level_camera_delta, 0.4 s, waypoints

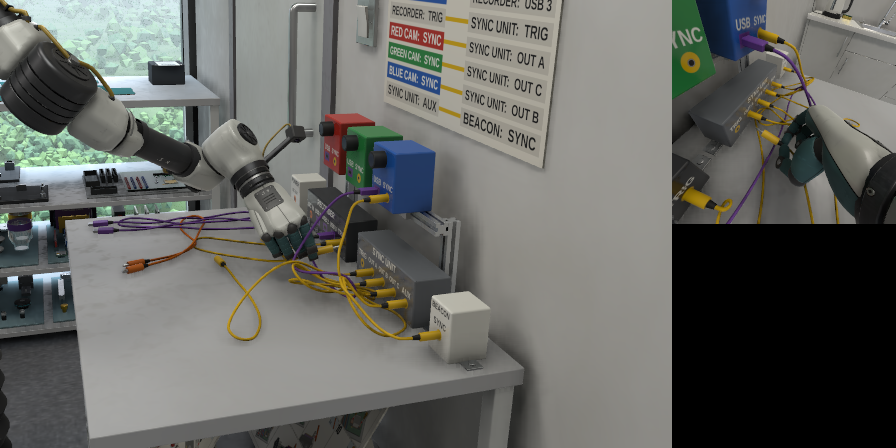R -27 452 1180, 42 90 12, 36 -4 -93, 0, tips 17 39 106, 19 53 108, 7 45 63, -10 43 55, -22 42 51. Base. Camera 494, 1 31 95, 100 -3 0

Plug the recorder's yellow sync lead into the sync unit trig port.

R527538504501494500501t502507497i502493497m500500502r500500502l501499501 B500500500
